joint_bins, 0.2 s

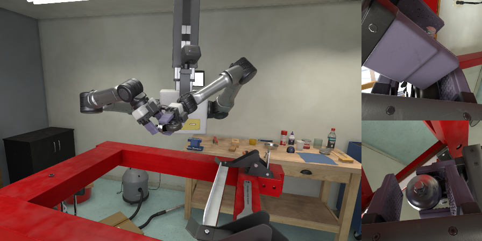R joints 101 42 -84 93 -57 73 3, 549 -126 1429, -1 62 -79, -74 52 42, 55. L joints 131 8 -124 107 37 -35 20, 562 -99 1430, 74 -52 -42, -35 24 -91, 44. Torso joints 647. Base. Camera 1315 -82 1607, -98 5 -20, 5 100 3

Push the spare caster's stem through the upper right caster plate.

129 129 129 126 129 130 127 148 128 128 128 128 128 128 128 91 128 128 128 128
